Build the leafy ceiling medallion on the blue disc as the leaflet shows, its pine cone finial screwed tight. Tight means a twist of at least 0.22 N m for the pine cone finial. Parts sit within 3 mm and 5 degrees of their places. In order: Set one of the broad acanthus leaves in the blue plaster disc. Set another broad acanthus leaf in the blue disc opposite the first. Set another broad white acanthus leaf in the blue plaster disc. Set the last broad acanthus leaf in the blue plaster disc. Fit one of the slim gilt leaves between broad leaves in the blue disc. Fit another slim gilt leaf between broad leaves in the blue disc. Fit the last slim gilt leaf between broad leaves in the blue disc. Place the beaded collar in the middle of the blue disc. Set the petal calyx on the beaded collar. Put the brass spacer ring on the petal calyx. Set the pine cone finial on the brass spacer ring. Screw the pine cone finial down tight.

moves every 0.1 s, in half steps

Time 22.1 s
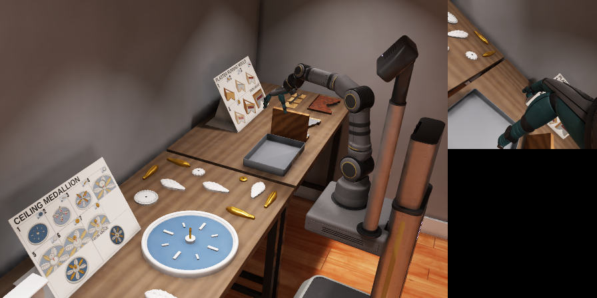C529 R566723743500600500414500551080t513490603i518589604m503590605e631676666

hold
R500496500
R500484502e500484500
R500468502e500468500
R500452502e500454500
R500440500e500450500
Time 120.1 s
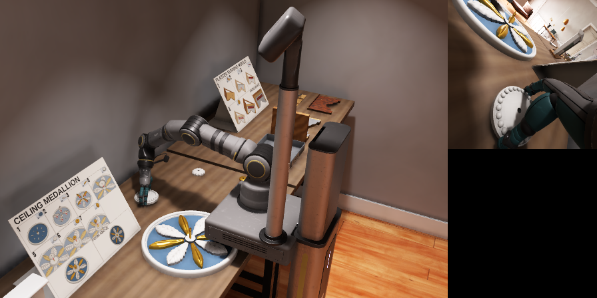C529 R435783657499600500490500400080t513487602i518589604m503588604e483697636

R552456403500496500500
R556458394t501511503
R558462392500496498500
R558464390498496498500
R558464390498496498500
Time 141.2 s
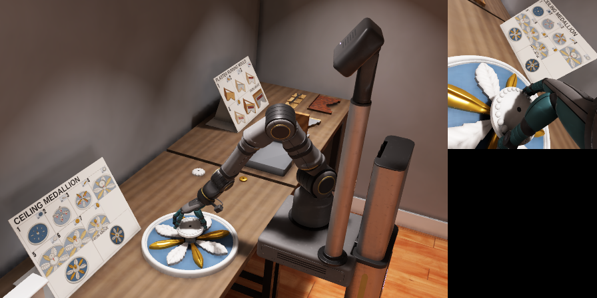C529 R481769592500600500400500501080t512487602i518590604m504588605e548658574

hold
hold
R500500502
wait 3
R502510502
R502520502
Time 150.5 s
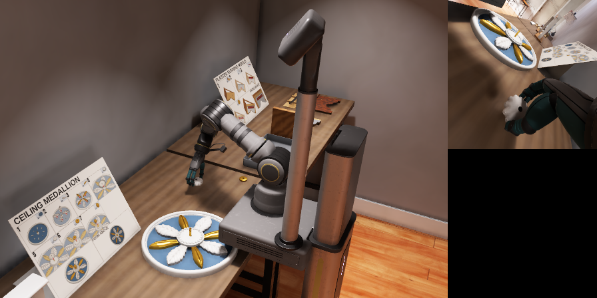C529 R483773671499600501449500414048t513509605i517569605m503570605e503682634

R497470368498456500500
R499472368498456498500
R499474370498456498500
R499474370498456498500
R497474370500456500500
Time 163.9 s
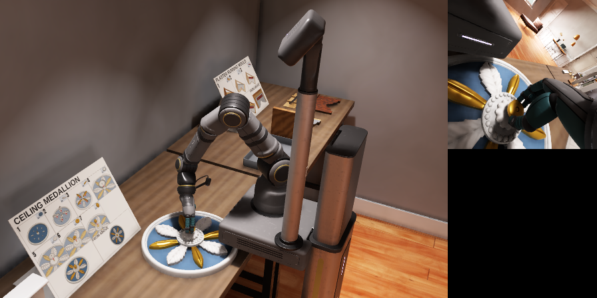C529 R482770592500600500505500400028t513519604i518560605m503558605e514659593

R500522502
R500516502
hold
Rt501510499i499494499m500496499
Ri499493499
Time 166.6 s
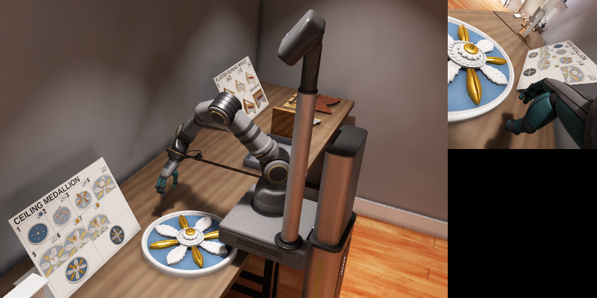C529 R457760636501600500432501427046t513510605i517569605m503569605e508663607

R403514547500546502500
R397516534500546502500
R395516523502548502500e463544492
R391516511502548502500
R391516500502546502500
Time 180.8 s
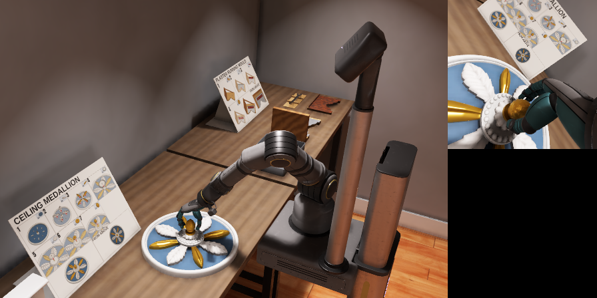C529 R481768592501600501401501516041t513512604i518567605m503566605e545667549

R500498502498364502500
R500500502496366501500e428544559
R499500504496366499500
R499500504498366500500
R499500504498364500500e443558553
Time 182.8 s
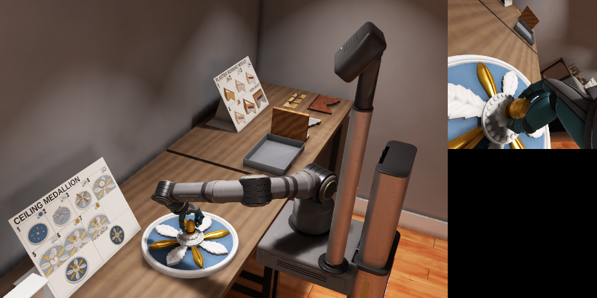C529 R481769592501600499569500572037t513514604i518565605m504564605e532697539

R500494502502398502500t500504500i500495500m500495500
R501496504502434502500t500504500i500495500m500495500
R499498504502466502500t500504500i500495500m500495500
R500500502500486500500t500501500i500495500m500501500e510502491
Rt500504499i500498499m500499499
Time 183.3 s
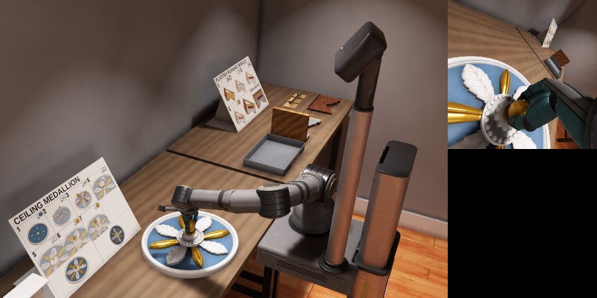C529 R481768592500600500526500597028t513518605i518559606m503559606e542696529

Rt500510498i500495499m500497499
Rt501511497i500494498
R502500502500504500500t500509498m500496499
R502498502500516500500t500509498i500493498
R502498502500536500500
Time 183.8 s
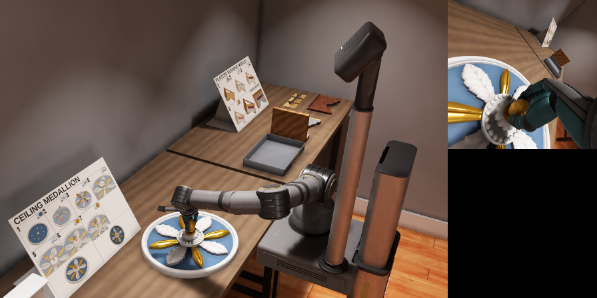C529 R481768592500600500528500596026t513520604i518559605m503559605e541697529

R500498502500572500500
R500500502500604500500
R499500504500626500500
R502500502500632500500t503510498i499493499m500495499
R502500502498634500500t503512497i499492498
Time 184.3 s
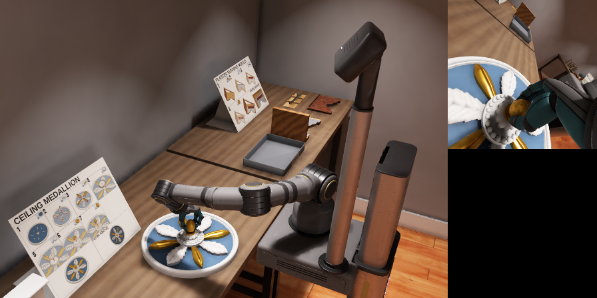C529 R481768592500600500586500552026t511520604i518558605m503559605e528703542

R502500502498634500500t504514497i499491498m501494498
R502500502498634500500i499490498e462482595
R500500502498634500500e472458597
R500498500498634500500
R500498500500634500500
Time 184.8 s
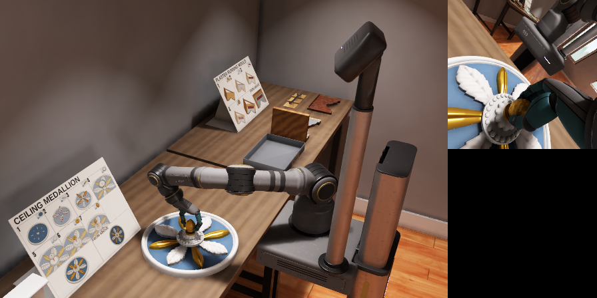C529 R482768592500600500589500455025t512521604i518558605m504558605e520699562

R500500500500634500500
R500500500500634502500
R500498502500634502500t502511498i499492498m500496499
R500498502500634500500t501509498i499493498
R498498502500634500500t501511498i499492498
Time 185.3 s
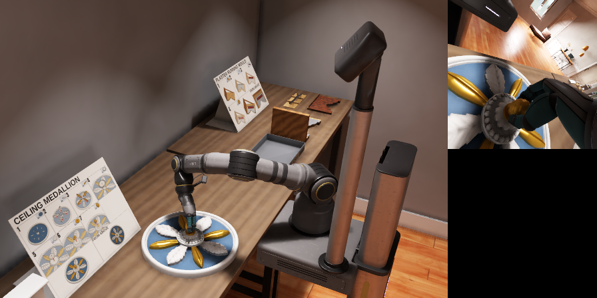C529 R482768592500600500509500400025t514520604i518559605m504558605e522689564

R498500500500634500500t501513496i499490497e536446463
R500500500500634500500t501514496m500496498
R500498500500632500500e550450443
R500498502500632500500m500497499
R498498502500632500500e564460431
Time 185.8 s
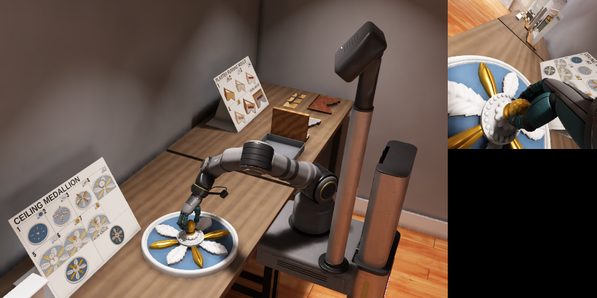C529 R482768592500600500420500440025t513520604i518558605m503557604e532677554

R498498502500634500500
R498498502500634500500e573470435
R500500502502634500500
R500502502502630498500
R500502502502620500500
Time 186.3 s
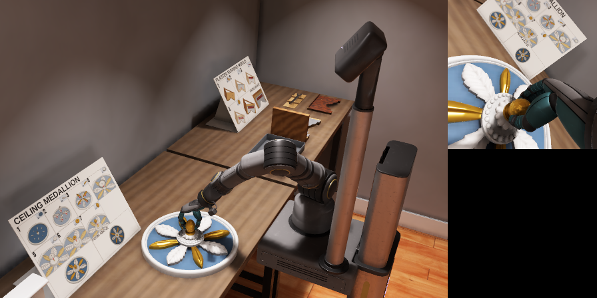C529 R482769592501600499407501536024t513520604i518558605m503557605e546669544

R495498503502608500500e504438600
R493494503504606503500
R495494503502614500500
R497496504500624498500
R498498502498630498500
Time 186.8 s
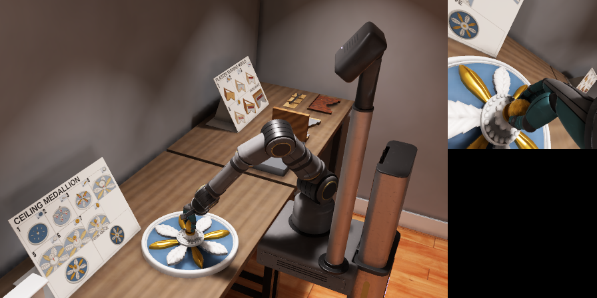C529 R482769592499600500468500595025t512519604i518557605m503556604e544663557

R498498502498632498500
R498498502500632500500
R498498502500634500500
R498498502500634500500
R498498502500632500500
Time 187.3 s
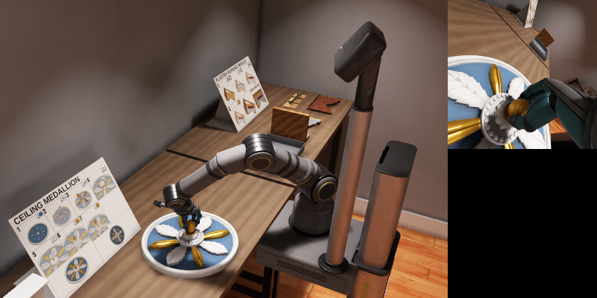C529 R482769592500600500563500577025t512519604i518557605m503557605e530676559

R497498504500632500500
R497498504500620500500t502509498i499495499m500499500
R499498504498590500500t500501500i500499500
R499498504498554500500t500499500i500501500m500501500
R499498504500526500500t500498500i500501500m500501500
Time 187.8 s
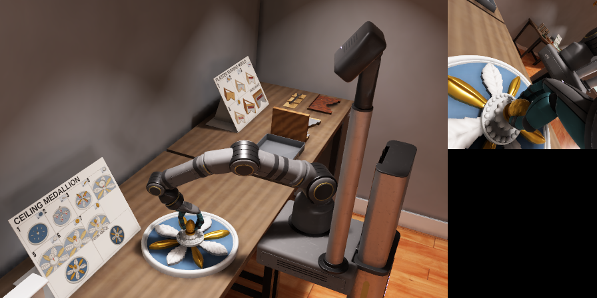C529 R482769592500600500600500509027t512518604i518559605m503558605e523686569

R500498502500510500500t501498500i500502500m500502500
R500500502t501497500i500502500m500502500
R500500502t501494500i500506500m500507500
Rt500495500m500507500
hold
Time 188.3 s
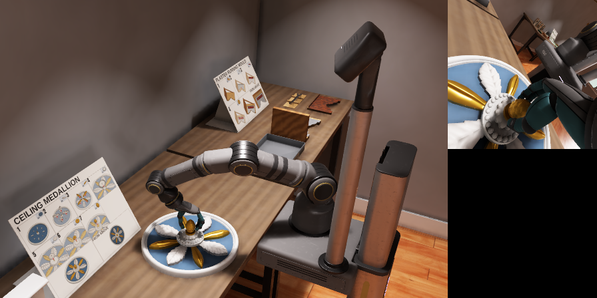C529 R482769592500600500600500505038t513513604i518564605m503564605e522686569

Ri500502500
R500498502500494500500
R500498502500478500500
R500498502500454500500
R502498500500420500500e521468469
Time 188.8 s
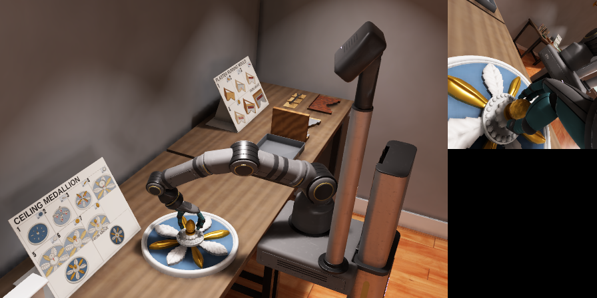C529 R481769592500600500599500516041t512512604i518566605m503566605e523686568

R502498500500392500500
R500498500500374502500
R500498502500370500500
R500498502500370500500
R500498500500370500500
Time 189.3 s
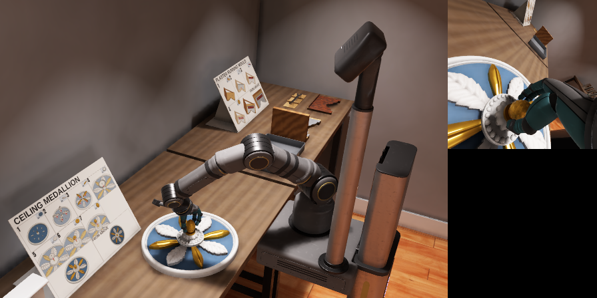C529 R481768592500600500549500587041t512512604i518566605m503566605e532674559

R500498500500370500500
R500498500500370500500
R500500500500370500500
R500500500500372502500
R500502498498380500500
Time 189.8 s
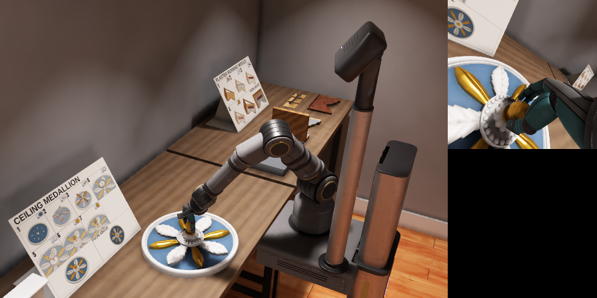C529 R481768592500600501454499589041t512512604i518566605m503566605e545662557

R505506497496390497500e524520429
R504504499496388497500e505558397
R503498496498380500500
R496490499499372504500
R496492501499370504500e440542519
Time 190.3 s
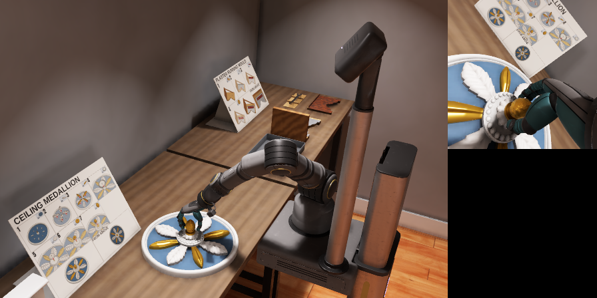C529 R482769591502600500402502520041t512512604i518566605m503566605e545671543

R497496504497370504500e429536549
R500498502496370501500
R500498502496370501500
R500498502496370499500e436546567
R499498504498370500500
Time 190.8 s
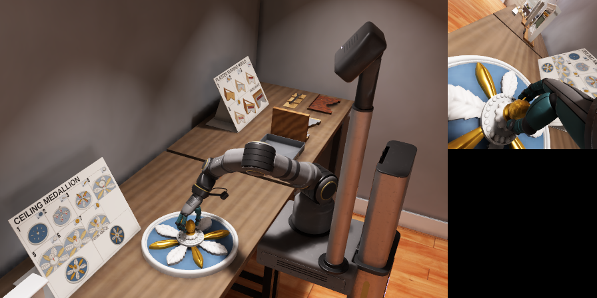C529 R482768591500600501429501429041t512512604i518566605m503566605e530679555

R501500504498370500500
R501500504498370500500
R501500504498370500500e466556535
R500500502498370500500
R500500502498372500500
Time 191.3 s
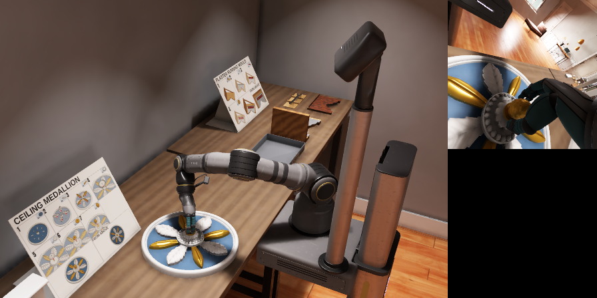C529 R482768592500600500521500402041t512512604i518566605m503566605e522690564

R500500500498372500500e488534510
R500498502498372500500
R500498502500370500500
R500498502500370500500
R500500502500370500500
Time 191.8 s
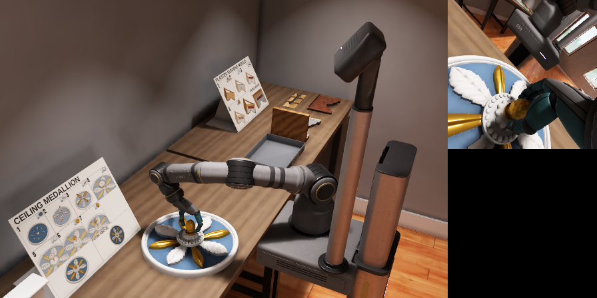C529 R482769592500600500593500463041t512512604i518566605m503566605e520697563

R500498502500370500500e524500425
R500498502500370500500
R500498500500370500500e549500397
R500500500500370500500e565512385
R500498500500370500500e580516383
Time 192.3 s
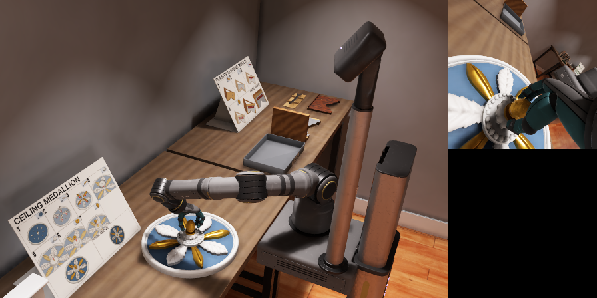C529 R481769592501600499582500557041t512512604i518566605m503566605e528697543

R500496502500370502500e585498400
R500496502500368502500t500502500i500498500m500499500e589490415
R501496504500368502500t500506500i500495500m500495500
R502498502502372502500
R502498502502396502500i500495500m500495500
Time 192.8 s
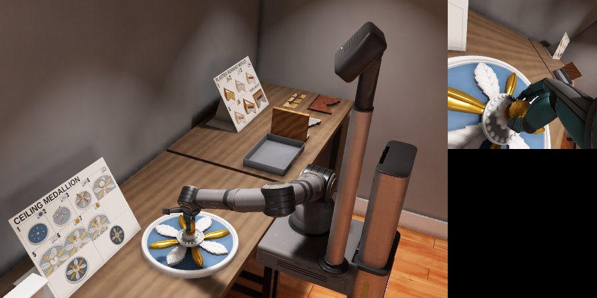C529 R481768592500600499497501600034t512516604i518562605m503563605e546692527

R502500502502428500500t500504500i500495500m500495500
R502500502502462500500i500495500m500495500
Rt500499500i500495500m500495500
Ri500499500m501500500
Rt500506499i499496499m500499499
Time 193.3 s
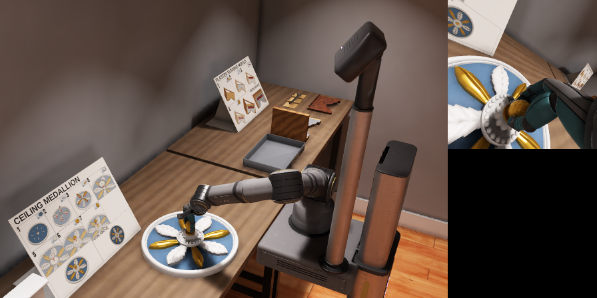C529 R481768592500600500464500593029t513516604i518558606m504558605e549684529

Rt501513498i499493498m500498499
Rt501518496i499490497m500495498
R500498502498512500500t501516496i500490497
R500498502498530500500t501516496i500489497m500494498
R500498502498564500500
R500498502500596500500
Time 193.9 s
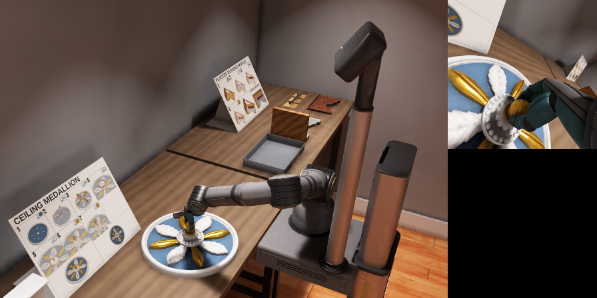C529 R481769592500600499480501598025t513520604i519557605m503558605e548688527

R502498502500620500500
R502498502500628500500
R502500502500630500500
R502498502500632498500
R502498500500632498500
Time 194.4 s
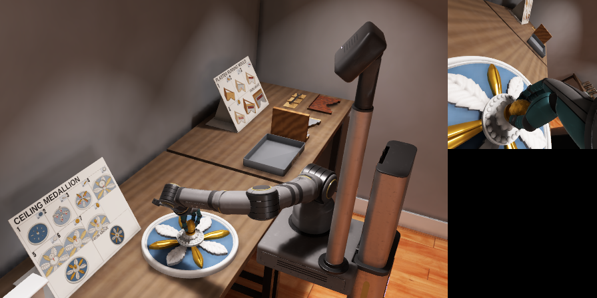C529 R481769592500600500568500574025t512520604i519557605m503558605e533702536

R502498500498632500500
R502500500498630500500
R502500500498630500500e454490598
R500500500498630500500e468468594
R500498500500630500500e480450588
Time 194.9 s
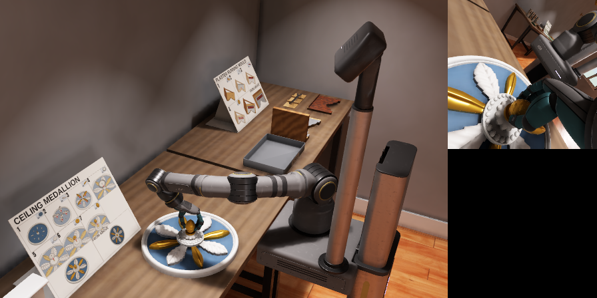C529 R482769592500600500599500484025t513520604i519557605m503558605e521702557

R500498500500630500500e492444572
R500498500500632500500
R498498500500632500500
R498500500500632500500
R498500500500632500500
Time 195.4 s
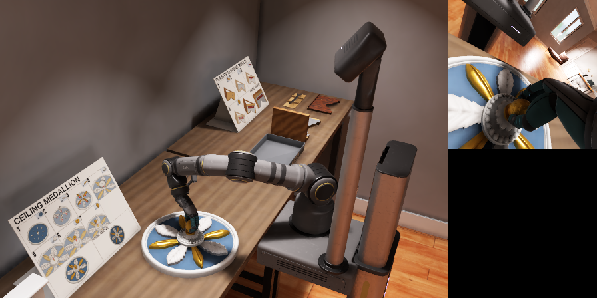C529 R482769592501600500541499409025t514520604i519558605m503558605e521691567

R498500500502632500500
R498498500502630500500e531444469
R498498502502630500500
R498498502502632500500
R498500502502632500500e554448444
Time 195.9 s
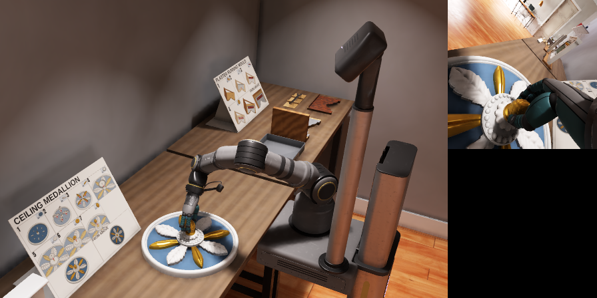C529 R482769591500600499447500415025t515519604i519557605m503557605e528679561

R500500502502632500500t498516496i498490497m501496499
R499500504502632500500e566458434
R499498504502632498500
R501500504502632498500e568470440
R501500506502632498500
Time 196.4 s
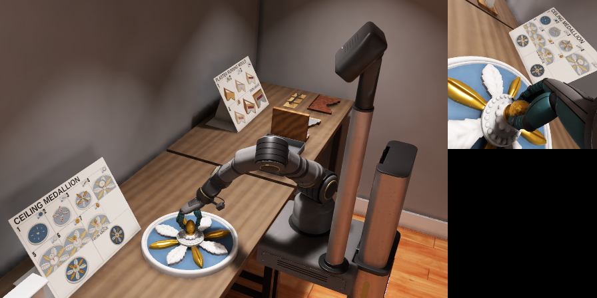C529 R481769591500600499400500498025t513518604i518556605m504556605e541670548

R503502507502632498500
R503502507502632498500
R501498506504632501500
R501496506504632499500
R503498505502632498500i500493498
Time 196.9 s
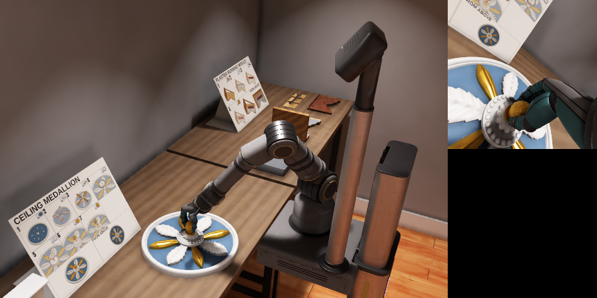C529 R480769592498600499444500583025t511518604i518555604m504556605e546662555

R506498503501632496500
R508500503501630496500
R506500501499630496500t505518496
R506500501499630496500
R506500501499630496500
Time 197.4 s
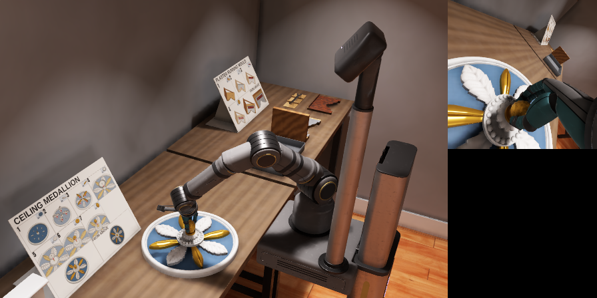C529 R481769592499600500539501592024t511520604i518556605m504558605e534673557

R506500501499630496500
R504500499498630498500t504515496i499491498m500493498
R504500499498628498500t503513496i499492498m500494498
R502500498498604498500t501505499i499496499m500497499
R502498498498572498500t499499500i500499500m501500500
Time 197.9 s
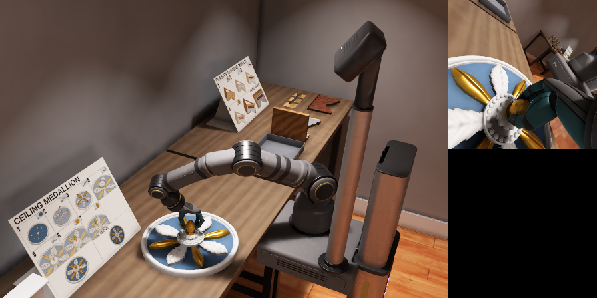C529 R481769592499600500598501522025t513521604i518558605m504559605e523685567

R502498498498538498500t499498500i500500499m500501500
Rt499498500i500501500m500501500
R502500498t499497500i500501500m500502500
R502500498500500498500t499495500i500503500m500504500
Rt500493500i499507500m500507500
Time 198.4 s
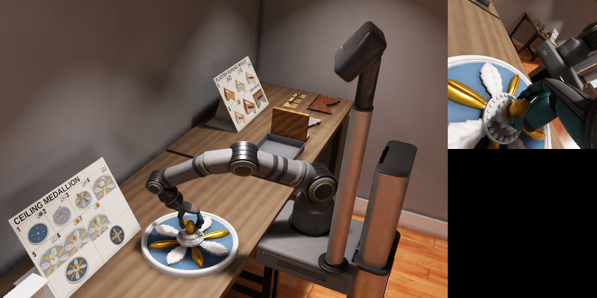C529 R481769592500600500600500505032t512517604i519561605m504563606e522687569

Ri499508500m499505500
R502498500500500500500t501497500i499505500m499502500
Ri500501500
R502498500500494500500i500499500
R504498501500480500500
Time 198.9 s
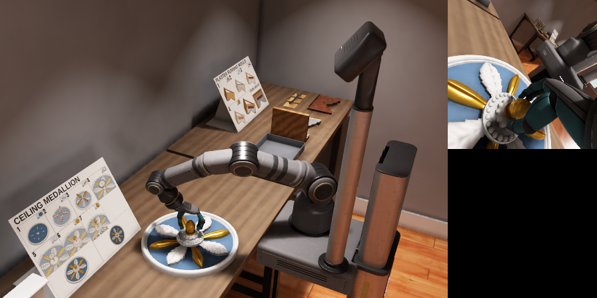C529 R481769592500600500600500506042t512512604i518567605m503567606e522687569

R504498501500454500500
R504498503500418500500
R502500502500390500500
R500498502500372500500
R500498500500368500500
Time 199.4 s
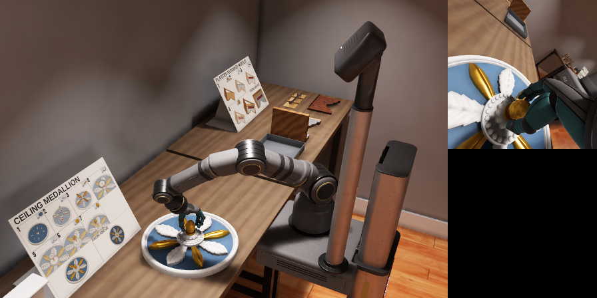C529 R482769592500600500579500562042t512512604i518567605m503567606e528680561

R500498500500366500500
R500498500500366500500
R500498500500366500500e564434494
R500498502500368500500
R500500502500368500500
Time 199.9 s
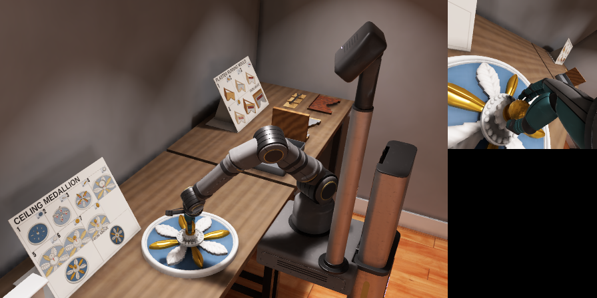C529 R481769592500600500489500599042t512512604i518567605m503567606e541666556

R500500500500368500500
R502504498498366500500
R505504497496368497500e516536415
R505500495496368497500
R499494496498366502500
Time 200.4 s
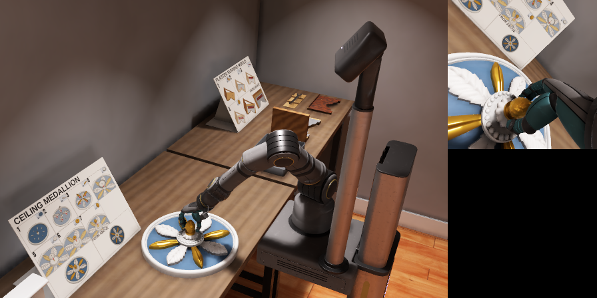C529 R482770592502600500410502544042t512512604i518567605m503567606e547667546

R496492499497366504500
R497496504497366504500e431536548
R499498504498368502500
R500500502498368502500e429544565
R500498502496366501500
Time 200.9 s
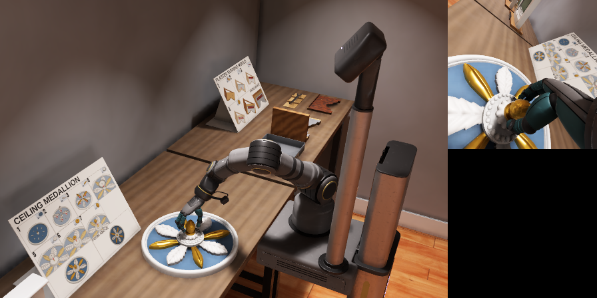C529 R482769591501600501415501447042t512512604i518567605m503567606e534675553

R500500502496366499500
R499500504496368499500e451556555
R499500504498368500500
R500500502498368500500
R500498502498368500500
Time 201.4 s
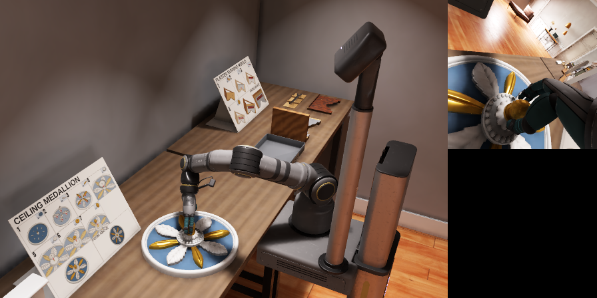C529 R482769591500600500501500400042t512512604i518567605m503567606e523687564

R501498504498368500500e478554511
R502500502498368500500
R500500502500368500500
R500500500500368500500
R500498502500368500500
